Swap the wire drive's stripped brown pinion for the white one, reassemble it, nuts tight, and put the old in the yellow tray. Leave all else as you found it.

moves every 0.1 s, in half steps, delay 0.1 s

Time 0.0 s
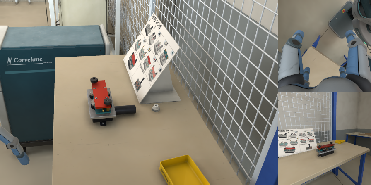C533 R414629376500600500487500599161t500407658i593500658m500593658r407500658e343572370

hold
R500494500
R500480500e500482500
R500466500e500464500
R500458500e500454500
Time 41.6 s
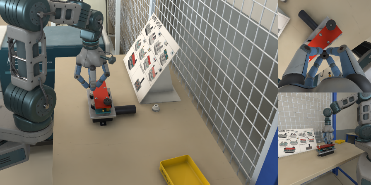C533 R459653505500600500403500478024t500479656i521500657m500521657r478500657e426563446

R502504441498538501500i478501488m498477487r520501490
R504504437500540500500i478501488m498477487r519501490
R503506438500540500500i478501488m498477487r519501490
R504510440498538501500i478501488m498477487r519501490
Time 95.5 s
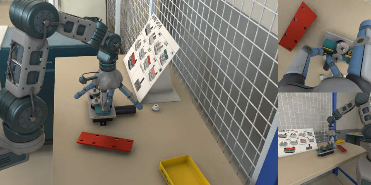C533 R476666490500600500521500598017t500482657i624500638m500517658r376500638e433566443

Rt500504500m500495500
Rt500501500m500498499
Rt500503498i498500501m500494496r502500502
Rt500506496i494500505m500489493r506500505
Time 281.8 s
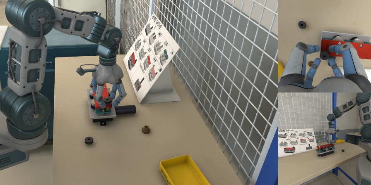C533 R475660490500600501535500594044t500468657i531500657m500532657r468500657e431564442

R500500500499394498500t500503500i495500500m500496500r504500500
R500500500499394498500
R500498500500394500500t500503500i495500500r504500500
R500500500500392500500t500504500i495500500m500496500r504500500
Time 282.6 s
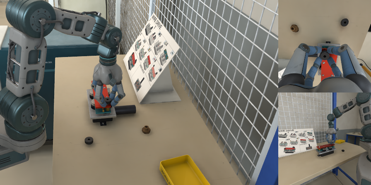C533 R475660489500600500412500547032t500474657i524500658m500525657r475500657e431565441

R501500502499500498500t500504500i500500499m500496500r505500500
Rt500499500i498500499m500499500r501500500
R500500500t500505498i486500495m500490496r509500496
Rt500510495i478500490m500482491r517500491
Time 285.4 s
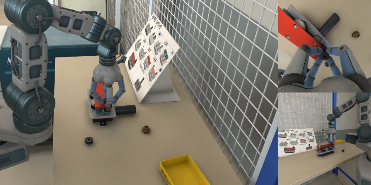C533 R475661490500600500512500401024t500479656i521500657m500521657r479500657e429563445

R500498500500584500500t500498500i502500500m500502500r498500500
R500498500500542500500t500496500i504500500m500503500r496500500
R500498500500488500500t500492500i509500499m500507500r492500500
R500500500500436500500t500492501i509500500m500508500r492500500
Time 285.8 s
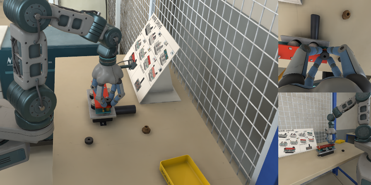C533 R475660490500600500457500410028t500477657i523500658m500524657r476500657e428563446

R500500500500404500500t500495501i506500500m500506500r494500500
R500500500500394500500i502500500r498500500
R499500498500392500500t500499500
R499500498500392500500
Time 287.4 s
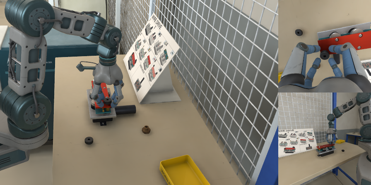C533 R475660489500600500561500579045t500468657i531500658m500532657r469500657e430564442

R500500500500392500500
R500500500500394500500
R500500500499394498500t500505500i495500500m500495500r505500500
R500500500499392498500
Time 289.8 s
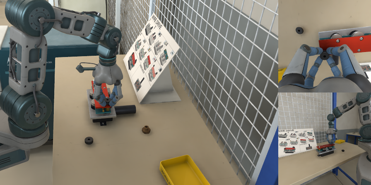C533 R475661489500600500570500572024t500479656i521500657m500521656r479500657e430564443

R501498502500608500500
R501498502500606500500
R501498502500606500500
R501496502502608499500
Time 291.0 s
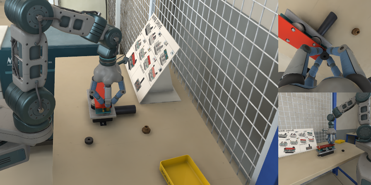C533 R475661490500600500502500400024t500479656i521500657m500521657r479500657e429564445

R500498500500564500500t500497500i503500500m500503500r497500500
R500498500500518500500t500495500i505500500m500504500r495500500
R500498500500460500500t500491501i509500500m500508500r491500500
R500500500500416500500t500493501i507500500r493500500
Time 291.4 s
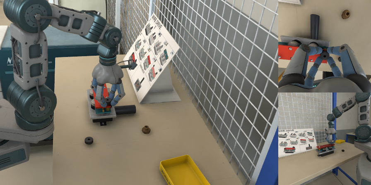C533 R475660490500600500457500410030t500476657i525500657m500525657r476500657e428563446

R500500500500396500500
R500500500500392500500m500502500
R499500498500392500500
R499500498500394500500
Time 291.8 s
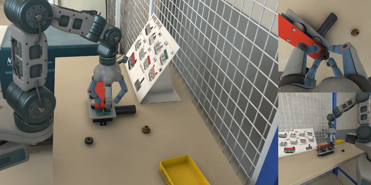C533 R475660490500600500524500403044t500469657i531500657m500531657r469500657e429564445

R500500500500394500500
R500500500500394500500
R500500500500392500500
R500500500500392500500
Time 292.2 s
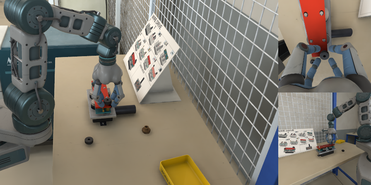C533 R475660490500600500585500447044t500469657i532500657m500532657r469500657e429564444

R502500499500394500500e509504492
R500500500500394500500
R499500498500394500500
R501500502500392500500
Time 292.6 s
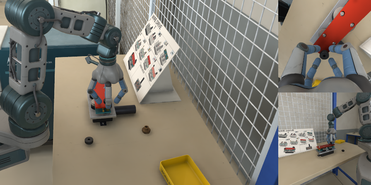C533 R475660489500600500597500522044t500469657i532500657m500532657r469500657e430564442

R501500502498392501500
R500500500498394501500
R500500500500394500500
R500500500500392500500
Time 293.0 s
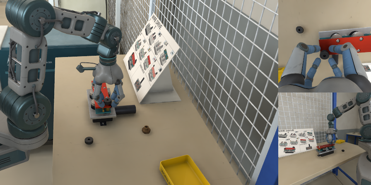C533 R476660490500600500561500579044t500469657i532500657m500532657r469500657e431564442

R500500500500392500500
R500500500500394500500t500505500i495500500m500495500r504500500
R500500500500394500500
R500500500500394500500t500505500r504500500
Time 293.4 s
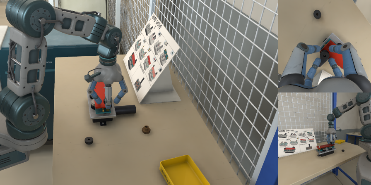C533 R476660490500600500478500598042t500470658i531500657m500531657r469500657e431565442

R500500500500392500500t500505500i495500500m500495500r504500500
R500500500500400500500t500505500i495500500m500495500r504500500
R500500500500436500500t500505500i495500500m500495500r504500500
Rt500505500i495500500m500495500r504500500
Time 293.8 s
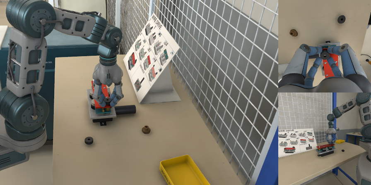C533 R476660490500600500417500555029t500477658i525500657m500525657r474500657e431565442

Rt500500499i501500500m500500499r504500500
Rt500500499i501500499m500500499r504500500
R500500500t500503499i497500499m500497499r501500500
R500500500500522500500t500510496i486500494m500487495r509500495
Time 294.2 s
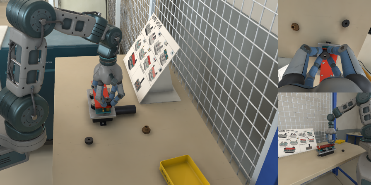C533 R476660490500600500411500546028t500477657i524500658m500524657r478500658e431565442

R500500500500564500500t500514494i479500491m500480491r516500491
R500500500500596500500t500515493i478500489m500478489r519500489
R498498501500606500500t500516493i476500488m500476488r521500489e500502496
R498498501500608500500t500518491i474500486m500474486r523500487
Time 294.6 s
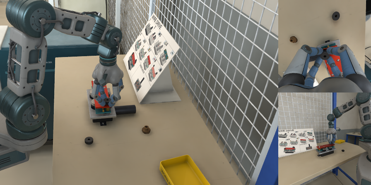C533 R476660489500600500444500583023t500480657i522500657m500522657r479500656e431565442

R500498500500608500500i473500485m500473485r524500486
R501498502500608500500
R501498502500606500500
R501498502500606500500
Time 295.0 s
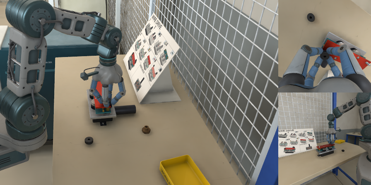C533 R475660489500600500509500600023t500480657i521500657m500521657r479500656e431565442

R501498502500608500500
R501498502499608498500
R501498502499608498500
R501498502500608500500
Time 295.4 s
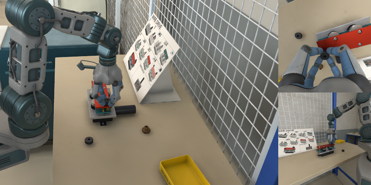C533 R475661489500600500582500557023t500480657i521500657m500521657r479500656e430564443

R501498502502608499500e501500497
R501498502502606499500
R503498501500606500500
R503498501500608500500
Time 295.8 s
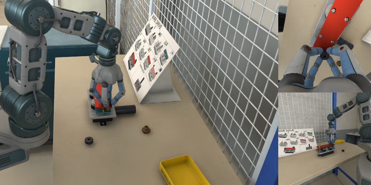C533 R475661489500600500598500483023t500480657i521500657m500521657r479500656e430564443

R503498501500608500500
R503498501500608500500
R503498501500608500500
R503496501499608498500
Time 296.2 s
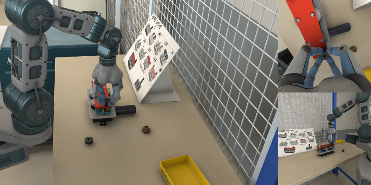C533 R475661490499600500565500424023t500480657i521500657m500521657r479500656e430564444

R502496499499608498500e497500502
R502498499500608500500t500509496i486500494m500486494r513500494
R502496499500606500500t500499500i499500500m500499500r499500500
R502498499500584500500t500498500i502500500m500502500r498500500
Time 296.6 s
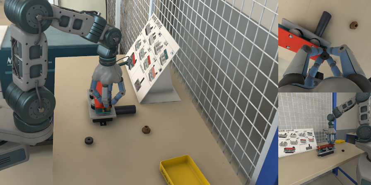C533 R475661490500600500492500400023t500480657i521500657m500522657r479500657e429563445

R500498500500542500500t500496500i504500500m500504500r496500500
R500498500500488500500t500490499i509500499m500509499r491500499
R500500500500436500500t500490500i509500500r490500500
R500500500500404500500t500494500i506500500m500505500r494500500
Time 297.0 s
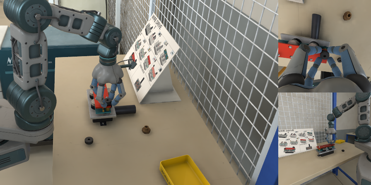C533 R475660490500600500461500408033t500474657i526500657m500526658r474500657e428563446

R499500498500394500500r498500501
R500500500500392500500
R500500500500392500500
R500500500500392500500
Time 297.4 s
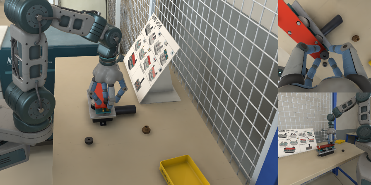C533 R475660490500600500542500409044t500468657i532500657m500531658r468500657e429563445

R500500500500394500500
R500500500500394500500
R500500500500394500500
R500500500500392500500e506504490
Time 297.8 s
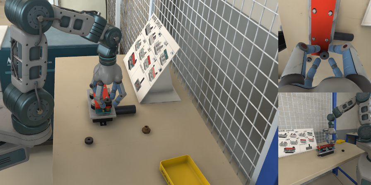C533 R475660490500600500594500465044t500468657i532500657m500531658r468500658e429564444

R500500500500392500500
R499500498500394500500
R500500500500394500500
R500500500500394500500
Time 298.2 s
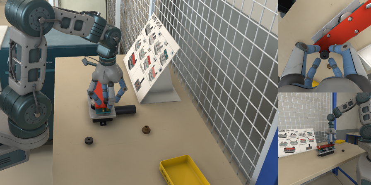C533 R475660490500600500591500541044t500468657i532500657m500531658r468500658e430564442

R500500500500392500500
R500500500500392500500
R500500500498394501500
R500500500498394501500
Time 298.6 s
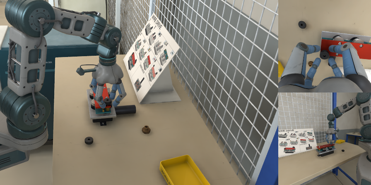C533 R475660490500600500535500593044t500468657i532500657m500531658r468500658e430565442

R500500500500392500500
R500500500502392499500t500505500i495500500m500495500r505500500
R500498500500394500500
R500500500500394500500t500505500i495500500m500495500r505500500
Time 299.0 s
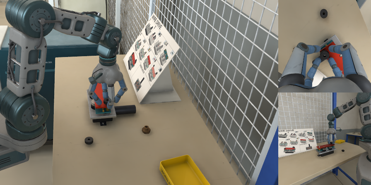C533 R475660489500600500459500591040t500471657i530500657m500529658r470500658e431565442

R501500502500394500500t500505500i495500500m500495500r505500500
R500500500500416500500t500505500i495500500m500495500r505500500
R500500500500458500500t500505500i495500500m500495500r505500500
Rt500505500i495500500m500495500r505500500
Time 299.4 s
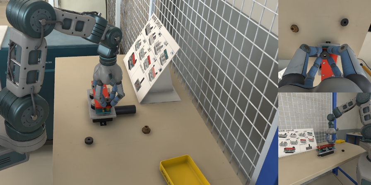C533 R475660490499600500412500547028t500477657i524500658m500524658r476500658e431565442

Rt500499500i500500499m500499500r505500500
Rt500504498i494500497m500493497r506500497
R500500500499506498500t500510495i483500492m500483492r516500492
R500500500499542498500t500514493i479500490m500479489r519500489
R500500500500584500500t500512494
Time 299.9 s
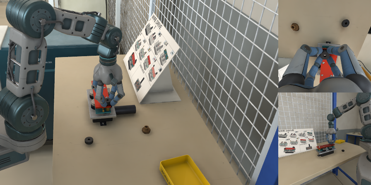C533 R475660490500600500412500547025t500479657i523500657m500522658r479500658e431565442

R500498500500604500500t500513494i480500490m500479489r519500490e502502496
R500498500500606500500t500514493i477500488m500477487r522500488
R500498500502608499500t500516492i475500486m500475485r524500486
R500498500500608500500t500517491i474500485m500473484r525500485
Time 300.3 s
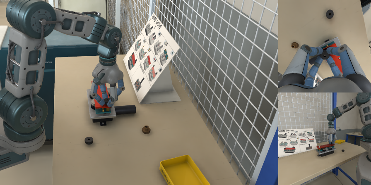C533 R475660489500600500461500592023t500479657i522500657m500521657r479500657e431565441

R500498500500608500500m500474485
R500498500500608500500
R501498502500606500500
R501498502500606500500
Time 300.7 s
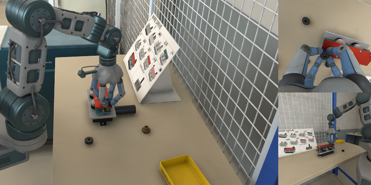C533 R475661489500600500538500593023t500479657i522500657m500521657r480500657e431565442

R501498502500608500500
R501498502500608500500
R501498502500608500500
R501498502500606500500
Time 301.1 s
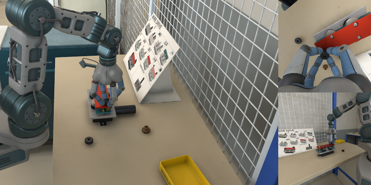C533 R475661489500600500592500539023t500479657i521500657m500521657r480500657e430564443

R501498502500606500500
R501498502499608498500e499500498
R501498502499608498500
R501496502502608499500
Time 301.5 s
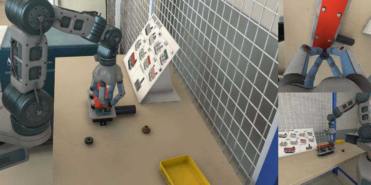C533 R475661489500600500593500463023t500479657i521500657m500521657r479500657e430564443

R503496501502608499500
R503496501500606500500
R503496501500606500500
R503496501500608500500t500512494i480500490m500480489r520500489
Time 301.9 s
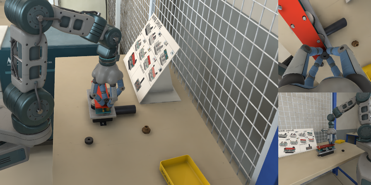C533 R475661490500600500540500409023t500479657i521500657m500521657r479500657e429564444

R503496501499608498500t500504498i493500497m500493497r507500497
R503496501499600498500t500499500i501500500m500501500r499500500
R500498500500564500500t500497500i503500500m500503500r497500500e498500497
R500498500502518499500t500495500i505500500m500504500r495500500
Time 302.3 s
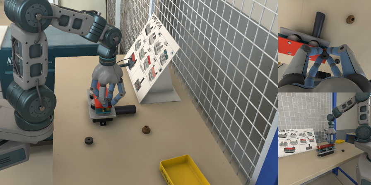C533 R475661490500600500466500406026t500478657i522500657m500523658r478500657e428563446

R502498499500460500500t500490500i509500499m500508499r491500499
R500500500500416500500t500493501i507500500r492500500
R500502500500396500500m500505500r495500500
R499500498500394500500
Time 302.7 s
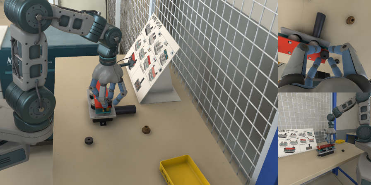C533 R475660490500600500485500401041t500470657i530500657m500530657r470500657e429563445

R500498500500394500500
R500500500500392500500
R500500500500392500500
R500500500500394500500
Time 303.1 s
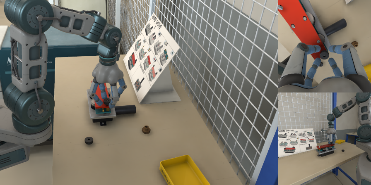C533 R476660490500600500559500419044t500469658i531500657m500532657r469500657e429564444

R500500500500394500500
R500500500500392500500
R500500500500392500500
R500500500500394500500
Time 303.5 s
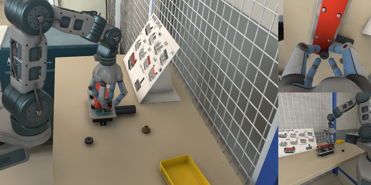C533 R475660490500600500599500484044t500469658i531500657m500532657r469500657e430564443

R500500500500394500500
R500500500500394500500
R500500500500392500500
R500500500500392500500
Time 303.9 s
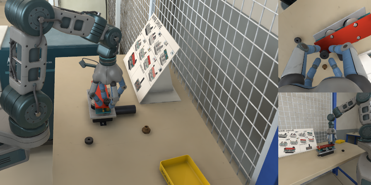C533 R476660490500600500582500558044t500469658i531500657m500532657r469500657e430564443

R500500500500394500500
R500500500500394500500
R500500500499392498500
R500500500499392498500t500506500i496500500m500495500r505500500e503506493
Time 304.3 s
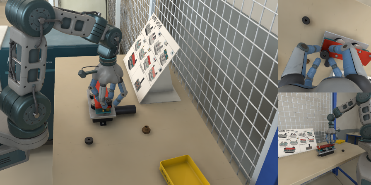C533 R476660490500600501527499596044t500469658i531500657m500532657r469500657e431564442

R500498500500394500500
R499498498500394500500t500506500m500495500
R499500503500392500500t500506500i496500500m500495500r505500500
R499500503500400500500t500506500i496500501m500495500r505500500
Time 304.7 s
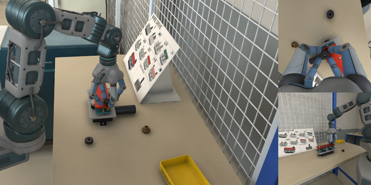C533 R476660489500600500443500582034t500475658i528500657m500527657r473500657e431565441

R500500500500436500500t500503500m500495500
Rt500500499i496500500m500495500r505500500
Ri494500500m500500499r505500500
Rt500503499i498500499m500498499r501500500
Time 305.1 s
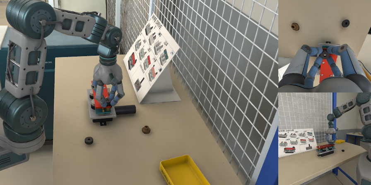C533 R475660490500600500411500546027t500477658i524500658m500523658r477500657e431565441

Rt500510496i489500495m500489495r509500495
R500500500500524500500t500516493i479500489m500478489r519500489
R500500500500564500500t500520490i472500484m500472484r526500484
R500500500500596500500i473500485m500473485
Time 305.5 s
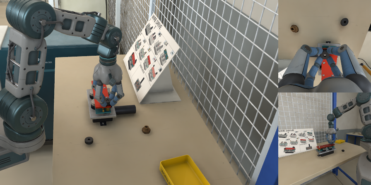C533 R475660490500600500418500557024t500479657i522500657m500522657r479500657e431565441

R500498500500606500500t500518491i474500485r525500486
R500498500500608500500
R500498500500608500500
R500498500500608500500
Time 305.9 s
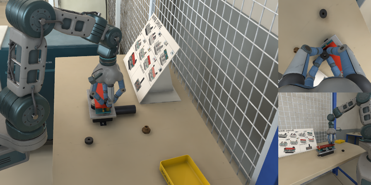C533 R476660489500600500480500598023t500479657i522500657m500521657r480500657e431565442

R498498501500606500500
R498498501500606500500e502502499
R501498502500608500500
R501498502500608500500
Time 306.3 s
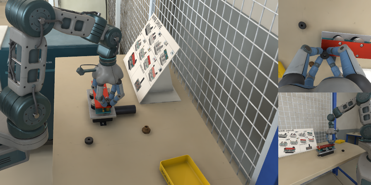C533 R475660489500600500554500584023t500479657i522500657m500521657r480500657e430565442

R501498502500608500500
R501498502500606500500
R501498502500606500500
R501498502500608500500
